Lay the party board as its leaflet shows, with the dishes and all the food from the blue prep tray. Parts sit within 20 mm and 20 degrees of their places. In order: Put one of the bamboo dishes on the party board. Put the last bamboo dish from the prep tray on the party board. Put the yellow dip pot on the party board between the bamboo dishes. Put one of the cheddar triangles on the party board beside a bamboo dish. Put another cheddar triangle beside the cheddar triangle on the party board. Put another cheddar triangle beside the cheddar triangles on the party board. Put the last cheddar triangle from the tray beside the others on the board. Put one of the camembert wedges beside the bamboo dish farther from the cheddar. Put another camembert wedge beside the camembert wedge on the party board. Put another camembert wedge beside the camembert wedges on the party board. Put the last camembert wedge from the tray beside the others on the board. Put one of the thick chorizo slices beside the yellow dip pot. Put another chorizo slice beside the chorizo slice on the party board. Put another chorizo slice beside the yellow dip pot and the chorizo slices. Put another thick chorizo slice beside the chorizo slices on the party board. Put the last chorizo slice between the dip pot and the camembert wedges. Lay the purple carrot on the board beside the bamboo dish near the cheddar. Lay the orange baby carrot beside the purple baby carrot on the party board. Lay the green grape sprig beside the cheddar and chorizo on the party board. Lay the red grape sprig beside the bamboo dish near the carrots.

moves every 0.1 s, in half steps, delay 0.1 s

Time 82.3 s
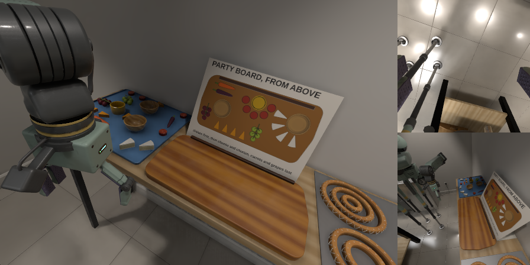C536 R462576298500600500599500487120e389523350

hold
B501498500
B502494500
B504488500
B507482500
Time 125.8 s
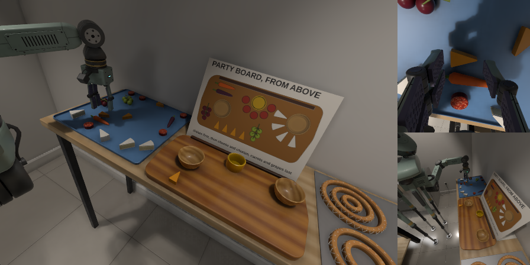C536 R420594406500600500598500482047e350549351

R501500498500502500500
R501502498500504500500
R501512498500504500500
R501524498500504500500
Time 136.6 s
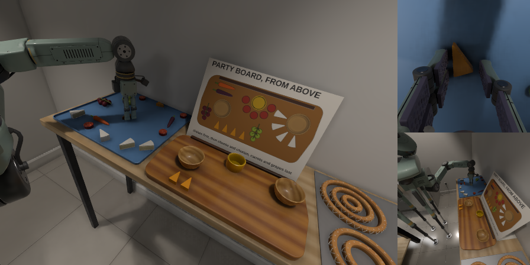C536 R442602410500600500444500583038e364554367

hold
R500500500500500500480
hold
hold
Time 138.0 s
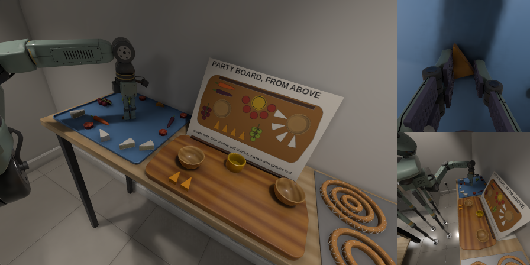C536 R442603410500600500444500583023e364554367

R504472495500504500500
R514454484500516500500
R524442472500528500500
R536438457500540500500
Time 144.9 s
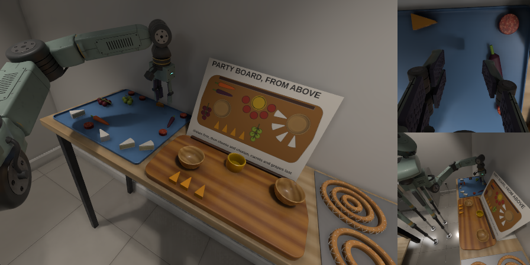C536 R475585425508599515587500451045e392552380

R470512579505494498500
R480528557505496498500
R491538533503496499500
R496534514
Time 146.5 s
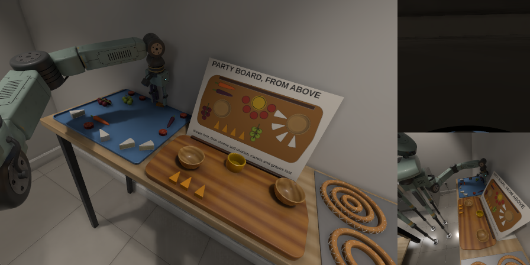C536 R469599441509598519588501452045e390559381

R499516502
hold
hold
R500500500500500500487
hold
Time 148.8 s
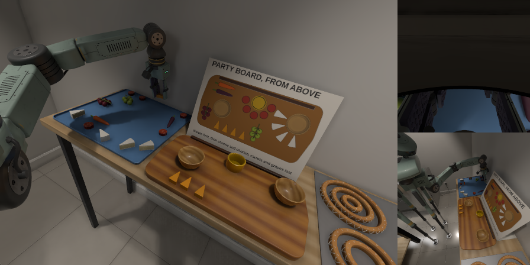C536 R470588438509598518590500456038e391554381

R540478415496468500500e513482500
R543492408496466500500
R544498406495466502500
R544500406495466502500
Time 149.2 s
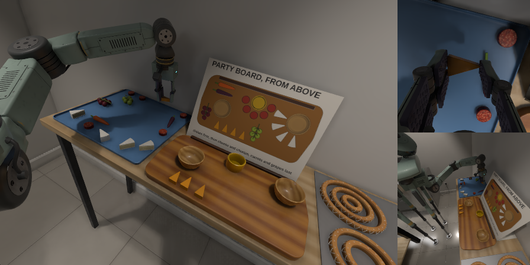C536 R481583417504598517598499482038e395548380

R545502404496464500500
R545502404496464500500
R545500404496464500500
R547500403497464501500
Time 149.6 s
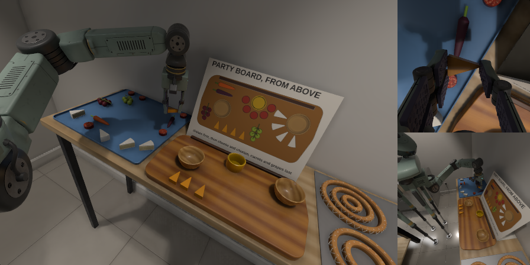C536 R489583398499599516600500506038e401544381

R547500405497464501500
R546500402497464501500
R544500406499466502500
R545500404500464500500
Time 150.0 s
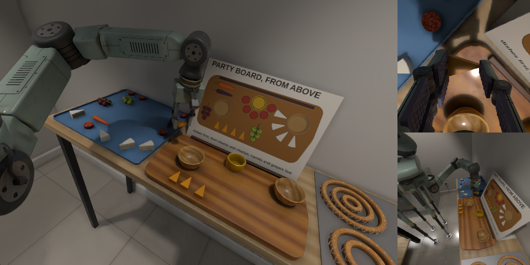C536 R500583377494599514594501533038e413538380

R545500404500464500500
R544500406499464502500
R546500407499464502500e579496486
R547500405502464501500e587510488
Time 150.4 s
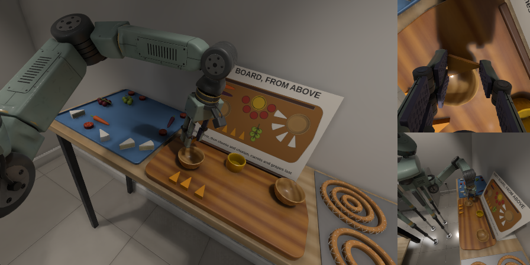C536 R510583355489599512581502558038e428531376

R544502406502466501500
R544500406501466503500
R545500404502464501500e588508468
R543508408504466502500e585518469
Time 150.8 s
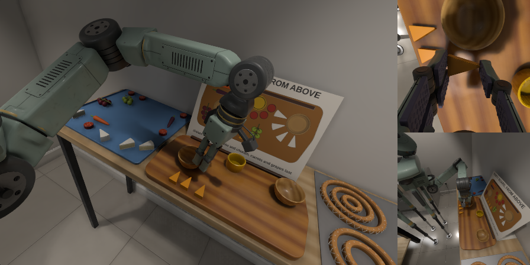C536 R521583331484598510560501580038e452531369

R537518420504470502500
R527530442502478501500
R515542467500488500500
R506550487
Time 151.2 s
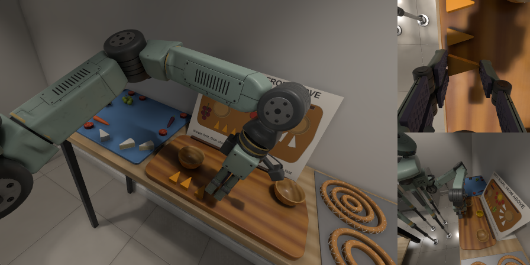C536 R527588319481598510547500588038e463532364

R502546496
R501530498
R500516500
R499506502
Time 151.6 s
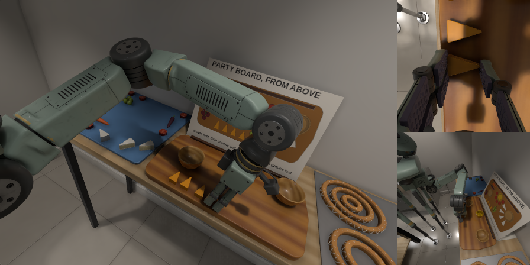C536 R528597318481598509546501589038e465536364

hold
R500500500
hold
R500500500500498500514
R500500500500498500506
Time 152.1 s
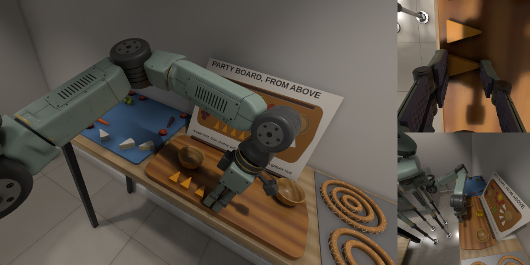C536 R527597318481598509546501589038e465537365

hold
hold
R500498500
R500492500
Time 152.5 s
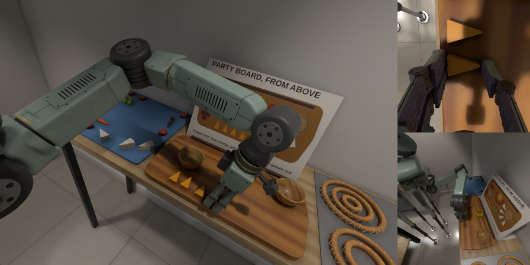C536 R527597318481598509545501589044e465537364

R500484500
R499468502
R495454506
R478452518501494498500
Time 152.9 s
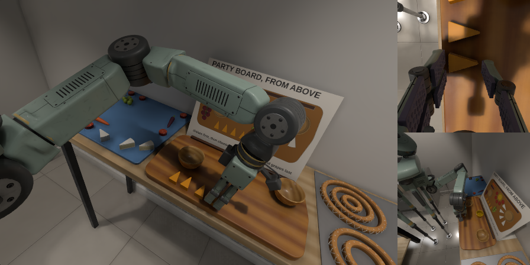C536 R527592318481598509545501589044e465535364

R462462535501488494500
R442478553499482493500e427514548
R430494565500478491503e411530558
R424500573500476491500e395518550
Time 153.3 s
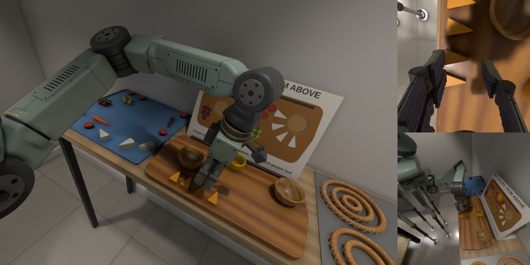C536 R515585329486599507534498594044e448535373

R421500571499474493500
R421500569499476493495
R422502572499476493500
R422500572499476493500
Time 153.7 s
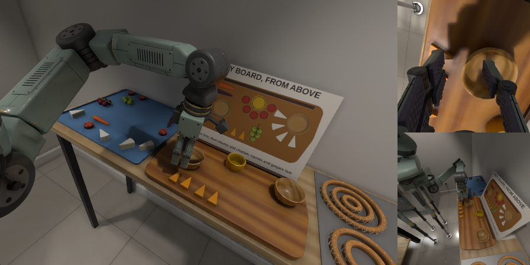C536 R500585343492600505518497598044e428536379

R423500570499476493500
R423504570496476494500
R424508568496476494500
R435522558498478495500
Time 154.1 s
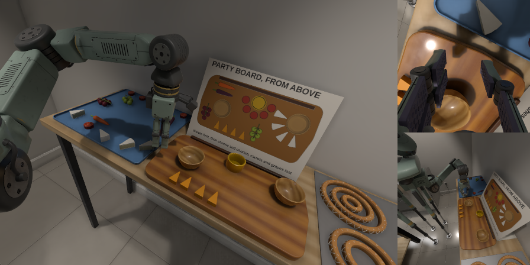C536 R483585358498600501499499600042e401541380

R453534544499484497500
R472538527498492499500
R489532510
R499518502
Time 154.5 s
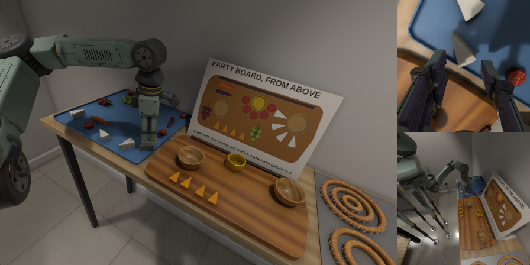C536 R474592367500600499489501599042e386549378

R502504501502498501500
R500500500e504504502
hold
hold
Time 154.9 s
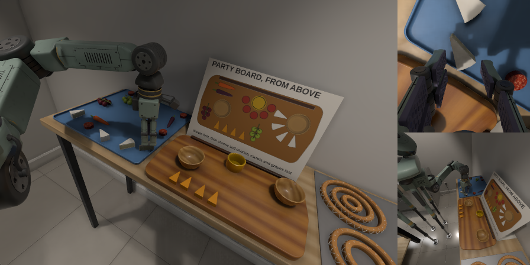C536 R473594367500600500488500599042e386550378

R502500501500496500500
R502500501500492500500
R501506503500484500500
R500514504500476500500
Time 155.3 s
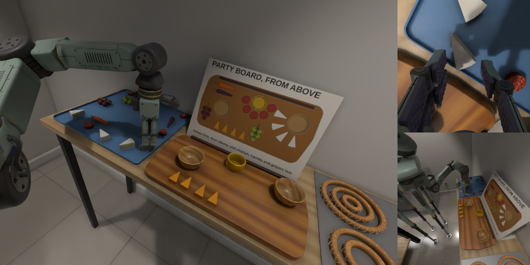C536 R474594367500600500481500598042e386550378

R501522503500482500500
R502528501500490500500
R500524500
R500514500
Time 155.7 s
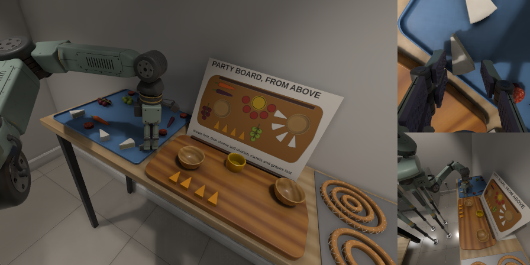C536 R474600367500600500472500596042e385551378

hold
R500502500
R500500500500500500480
hold
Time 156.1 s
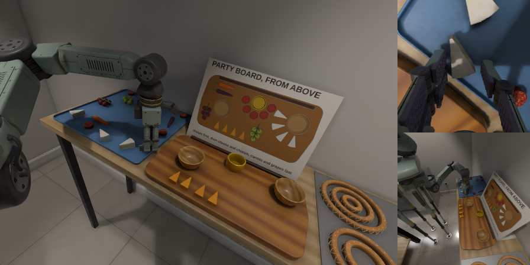C536 R474600367500600500472500596042e385551378

hold
hold
hold
hold
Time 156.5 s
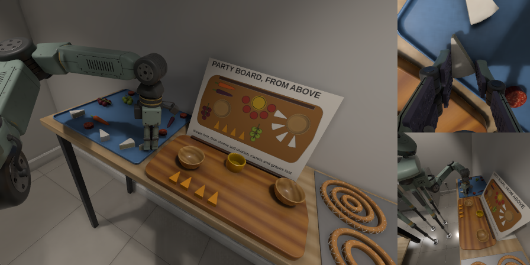C536 R474600367500600500472500596027e385551378

R500500500500500500493
R500500500500500500504
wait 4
R500488500
R501472498
R511454492500508500500
R527442484500520500500
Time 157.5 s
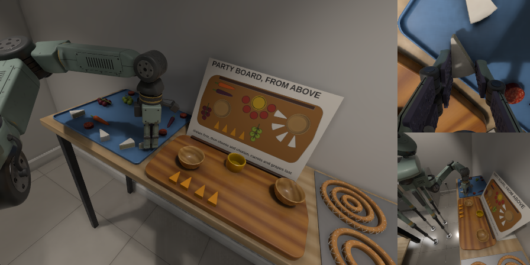C536 R474596367500600500473500596027e387548378

R548440472500534500500
R565446460500544500500
R573464452500550500500
R576480450500554500500
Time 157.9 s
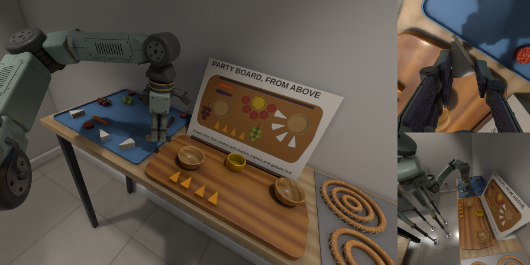C536 R484585361500600500495500600027e398544380

R577492452500554500500
R577498452498554499500
R577500452499554497500
R575502453499554497500
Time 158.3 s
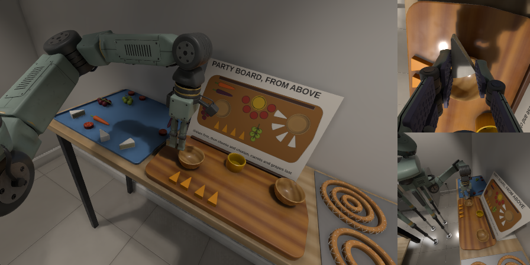C536 R501582350499600500536500593027e420542382

R576502451501554498500
R578500450501556498500e595514485
R578500450501556498500
R577500452500554500500
